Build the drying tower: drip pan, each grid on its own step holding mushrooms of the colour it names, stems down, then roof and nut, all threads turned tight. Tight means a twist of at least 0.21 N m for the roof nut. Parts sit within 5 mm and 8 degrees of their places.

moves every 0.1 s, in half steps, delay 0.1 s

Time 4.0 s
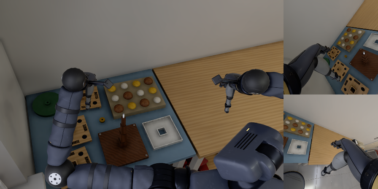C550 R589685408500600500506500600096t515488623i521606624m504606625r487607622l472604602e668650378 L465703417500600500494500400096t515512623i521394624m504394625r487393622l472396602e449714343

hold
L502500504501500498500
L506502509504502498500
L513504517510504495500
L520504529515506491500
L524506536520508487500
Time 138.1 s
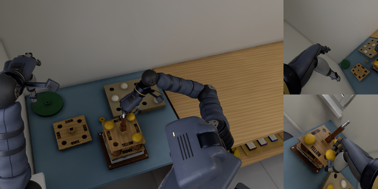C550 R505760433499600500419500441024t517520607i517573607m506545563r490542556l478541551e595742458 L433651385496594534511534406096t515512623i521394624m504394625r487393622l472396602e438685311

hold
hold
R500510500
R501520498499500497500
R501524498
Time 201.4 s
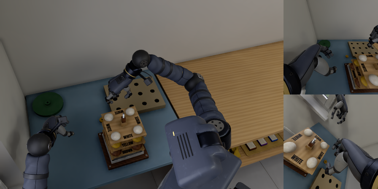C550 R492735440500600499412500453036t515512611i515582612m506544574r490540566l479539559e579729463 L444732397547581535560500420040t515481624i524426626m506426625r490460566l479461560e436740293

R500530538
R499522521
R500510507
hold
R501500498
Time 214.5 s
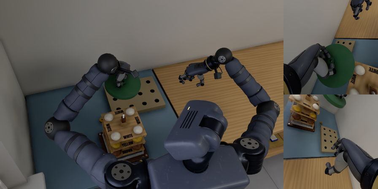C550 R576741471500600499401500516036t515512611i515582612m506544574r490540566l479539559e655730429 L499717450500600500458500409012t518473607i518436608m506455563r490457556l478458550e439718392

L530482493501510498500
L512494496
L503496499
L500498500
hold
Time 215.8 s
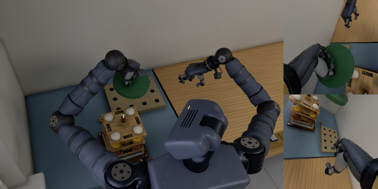C550 R576741471500600499401500516036t515512611i515582612m506544574r490540566l479539559e655730429 L504714448500600500453500412012t517472607i518436608m506455563r490457556l478458550e440717393

B496500530
R495498497 L496498495 B495500545
B494500557
L495500497 B493500565
R498500499 B493499569
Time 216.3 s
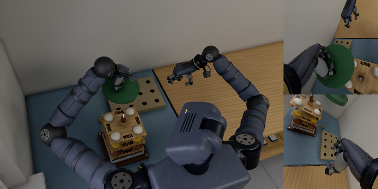C550 R555741470500600499400500501036t515512611i515582612m506544574r490540566l479539559e638730442 L488714436500600500467500406012t517472607i518436608m506455563r490457556l478458550e433717369

L501498498 B492499570
B492499567
B493500560
B495500550
B496500537
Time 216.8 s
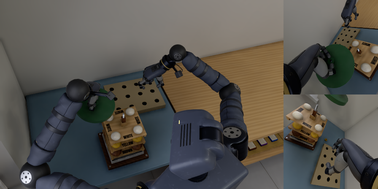C550 R522741461501600499403500476036t515512611i515582612m506544574r490540566l479539559e610730454 L466714411500600501491501400012t517472607i518436608m506455563r490457556l478458550e429717334

L502500504 B497500522
R505500503
L505498503
hold
hold
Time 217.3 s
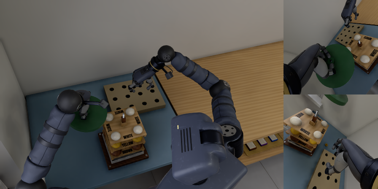C550 R516741458500600499404500471036t515512611i515582612m506544574r490540566l479539559e606730456 L462714406500600500497500400012t517472607i518436608m506455563r490457556l478458550e429717329

hold
hold
hold
hold
L510502504
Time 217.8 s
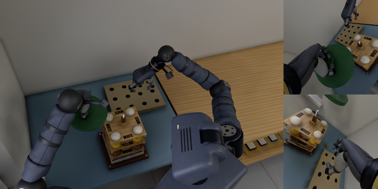C550 R516741458500600499404500471036t515512611i515582612m506544574r490540566l479539559e606730456 L462714406500600500496500400012t517472607i518436608m506455563r490457556l478458550e429717329

L524506508
L545512514
L566516520
L583520526
L591522528
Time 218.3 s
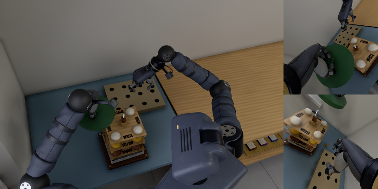C550 R516741458500600499404500471036t515512611i515582612m506544574r490540566l479539559e606730456 L474717409500600500496500400012t517472607i518436608m506455563r490457556l478458550e433718338

L591524528
L583526526
L564526519
L544526513
L522524507
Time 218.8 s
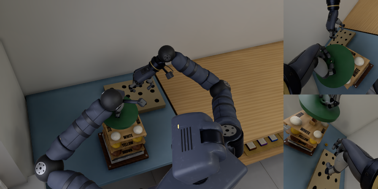C550 R516741458500600499404500471036t515512611i515582612m506544574r490540566l479539559e606730456 L495724416500600500496500400012t517472607i518436608m506455563r490457556l478458550e440719350

L508522503
L501516498
L501508498
L500502500
hold
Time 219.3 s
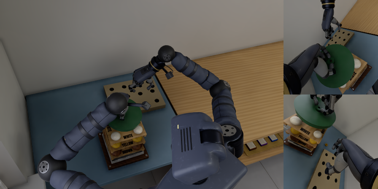C550 R516741458500600499404500471036t515512611i515582612m506544574r490540566l479539559e606730456 L497729417500600500497500400012t517472607i518436608m506455563r490457556l478458550e440721350

hold
hold
hold
hold
L498500499
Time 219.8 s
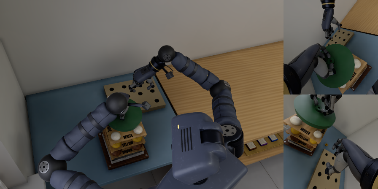C550 R516741458500600499404500471036t515512611i515582612m506544574r490540566l479539559e606730456 L497729417500600500496500400012t517472607i518436608m506455563r490457556l478458550e440722350

hold
hold
L497498501495500485500
L496496500491500473500
L496500500492500479500
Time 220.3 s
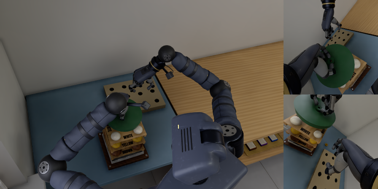C550 R516741458500600499404500471036t515512611i515582612m506544574r490540566l479539559e606730456 L497729417508600498496498400012t517472607i518436608m506455563r490457556l478458550e440724349

L498504499497500489500
L501508498
L503510499
L500508500
hold
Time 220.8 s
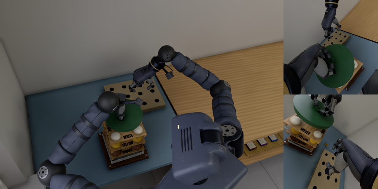C550 R516741458500600499404500471036t515512611i515582612m506544574r490540566l479539559e606730456 L497731417515599496496496400012t517472607i518436608m506455563r490457556l478458550e440726348

hold
hold
L500508500
L500516500
L498522499
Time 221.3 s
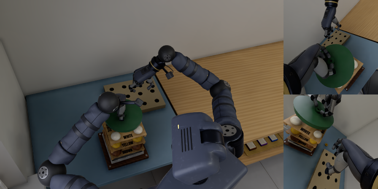C550 R516741458500600499404500471036t515512611i515582612m506544574r490540566l479539559e606730456 L497732417515599495496496400012t517472607i518436608m506455563r490457556l478458550e440728347

L498522499
L500516500
L500510500
hold
hold
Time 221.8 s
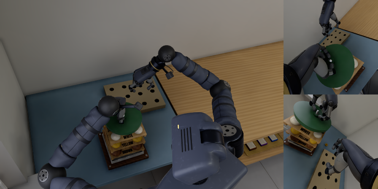C550 R516741458500600499404500471036t515512611i515582612m506544574r490540566l479539559e606730456 L497736417515599496496496400012t517472607i518436608m506455563r490457556l478458550e439730346

R491500506t501505496i501496496 Lt501495498i502508496
R479498518500498500500t500503500i500497500m500500499 L500498500t500498499i500503499
R461498532500494500500t500505500i500495500m500500498r500500498l500500498 Lt500501500i500499500
R445500543500492500500t500500499i500501500m500499500r500500501l501500500 L500496500t499503500i499498500
R432510540500490500500t500502498i500498498m500499500r500501500 L498492499t499504501i499496500
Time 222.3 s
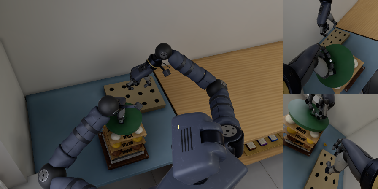C550 R510741463500600499405500468029t515517610i515577611m506544573r490540565l478539558e597729457 L497736417515599496496496400013t517473607i518436608m506455563r490457556l478458550e440730346

R429526531502490501500t501504498i501496498m500500497r500501498l500500498 L498484499t499507501i499492500m500501502r500501502l500501501
R433548510502490501500t501501498i501499497m500501501r500500501l500500501 L501470498t500505499i499492499m500501506r500502504l500501503
R440566491502488501500t501499500i500501500m500500501r500499501l500500501 L500458500m500502507r500503505l501502506
R444580477502488501500t500498499i500502499m500500502 L489450503m500500506r500501506l500501504
R445586471502490501500 L474450505m500500505
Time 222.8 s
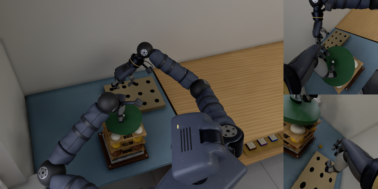C550 R492753467500600499409500458027t516518607i516576608m506543574r490540566l479539559e580734454 L497728417515599496496496400023t516480607i516426608m506457569r490459560l478460555e440724348

R446588466502490501500 L453454508r500499503l500500502
R445588468502488501500 L432460512m500500502r500500502
R443588467502488501500 L418466515
R445586468500490500500e455524474 L410468517m500500501r500501501l501500502
R452578470500490500500 L407468517r500501501
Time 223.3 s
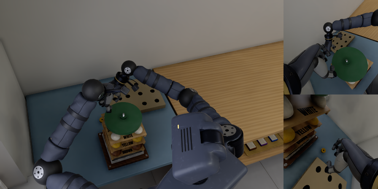C550 R477777458501600500414500449028t516517606i516577607m506543574r490540566l479539560e567743448 L480717420515599495496496400024t516480606i516426608m506457574r490459565l478460558e436718345

R458564476502492501500 L408468518
R471546482501494503500 L408468518l500501501
R483528489 L408468516
R493512496 L410472517
L411474518
